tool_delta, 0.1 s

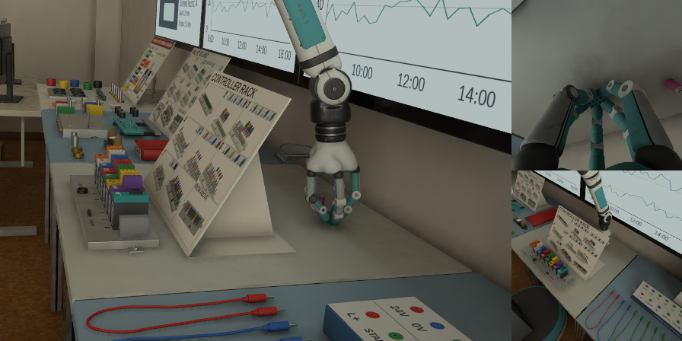R 185 357 1165, 14 99 1, 87 -13 48, 13, tips 0 -14 147, 22 -6 146, 8 12 146, -8 12 145, -21 -6 146. Base. Camera 1160, 2 24 97, 100 -9 0

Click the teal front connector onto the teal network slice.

R499500498500500500487t500523486i473508482m484476479r514478482l527508482 B500500500
